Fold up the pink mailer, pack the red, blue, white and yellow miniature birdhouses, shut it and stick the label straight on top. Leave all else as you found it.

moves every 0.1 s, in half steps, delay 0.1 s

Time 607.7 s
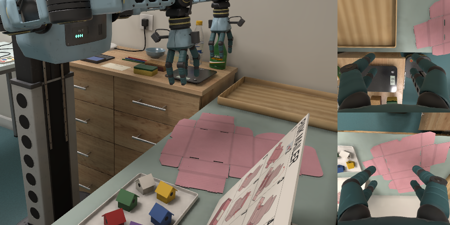C523 R515572484517598492544500590072t519457631i519545631m481545631r481455631e444520443 L555575580513599496452502413072t519543631i519455631m481455631r481545631e499533642

R552564412485490474500t500510500i500489500m500489500r500511500 L529560418491498479500t500490500i500511500m500511500r500489500
R554564411485492474500t500505500i500495500m500495500r500505500 L529560418492500481500t500495500i500505500m500505500r500495500
R554564411488492474500t500503500i500495500m500495500r500505500 L529560418492500481500t500497500i500505500m500505500r500495500
R555564413488492474500t500503499i500496499m500496499r500504499 L530560420492500481500t500497499i500504499m500504499r500496499
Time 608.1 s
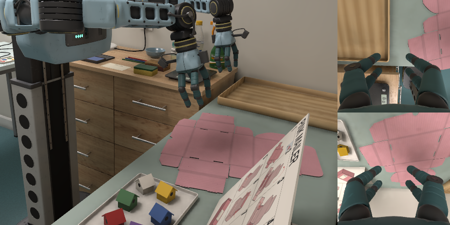C523 R525584468533593485539501592051t519467631i519535631m481535631r481465631e441526438 L561586565524597492453504412051t519532631i519465631m481465631r481535631e507535635

R553564414488492474500t500510498i500486497m500486497r500514497 L530560420491498479500t500491499i500514498m500514498r500486498e538510448
R553564414488492474500t500504499i500495499m500495499r500505499 L530560420491498479500t500497499i500505499m500505499r500495499
R552564412487492473500t500498500i500501500m500501500r500499500 L530560420491498479500t500502500i500499500m500499500r500501500
R552566412485490474500t500495501i500505501m500505501r500495501e499540498 L530562420494500480500t500505501i500495501m500495501r500505501e524514460
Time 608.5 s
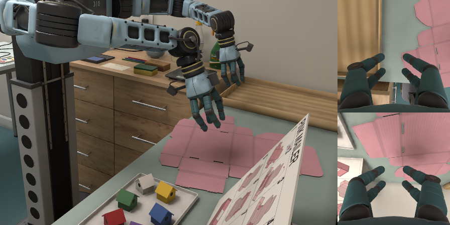C523 R534594456544588481535502594037t519474630i519527630m481527630r481473630e440531437 L566595554533594489454506411037t519527630i519474630m481474630r481526630e511536628

R552566412485490474500t500496501e504542502 L530560420494500480500e530530434
R553564414486490476500e508544509 L529560421494500480500e528528431
R548562420489492476500 L526560427492498481500e523536434
R541564432490494478500 L521560438493500483500e517532443
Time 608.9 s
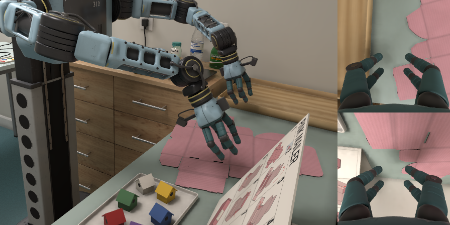C523 R544605441556580478530505595046t519469631i519531631m481531631r481469631e440538437 L572606541542590486455507411046t519531631i519469631m481469631r481531631e517540618

R525562452 L513560458e510530457
R514556474494498492500 L506556477
R503538491497498495500 L501538490498500497500
L499520498
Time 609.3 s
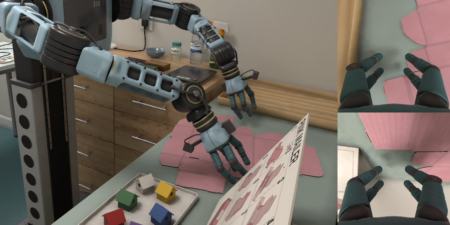C523 R549615433562575476529506596046t519469631i519531631m481531631r481469631e442545440 L575615534547587484456508411046t519531631i519469631m481469631r481531631e519545610

hold
L497500499
hold
hold
hold
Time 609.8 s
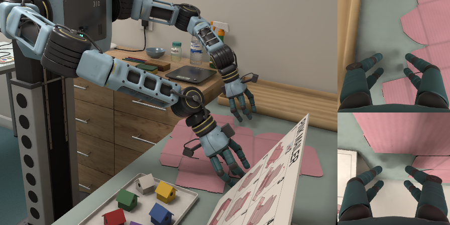C523 R549616433563574476528507596046t519469631i519531631m481531631r481469631e442547440 L575617533548586484456508411046t519531631i519469631m481469631r481531631e519546609

hold
L496498501
R496498501 L496496501
hold
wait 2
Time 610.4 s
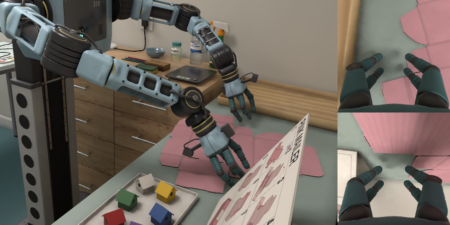C523 R548616433563574476528507596046t519469631i519531631m481531631r481469631e442547440 L575617534548586484456508411046t519531631i519469631m481469631r481531631e519546610

R497508502 L499510503
R496520505 L499522506
R496528505 L498530504
R493528504 L497528502
R485518510 L484518498
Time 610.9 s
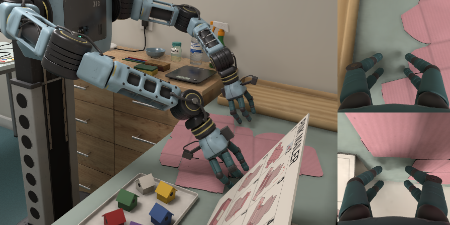C523 R548619434563574476528507596046t519469631i519531631m481531631r481469631e443548441 L575620534548586484456508411046t519531631i519469631m481469631r481531631e519547609

R474508515 L472508497
R463506517501504502500 L468508499
R458506516501506504500 L473506503r500503501
R452506518501510509500i500502501 L477506508r500505501
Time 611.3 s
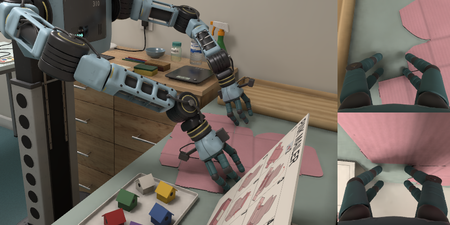C523 R545620436563574476529506596045t519469631i519530630m481531631r481469631e441549439 L572621534548586483456507410046t519531631i519469631m481469631r481528630e518548610

R442506522502512511500 L476506511
R433506526503514512500i500503501e478486478 L473506513r500506501
R425506528502514513500i500504501 L472506516r500507501
R423506532503516515500 L471506517
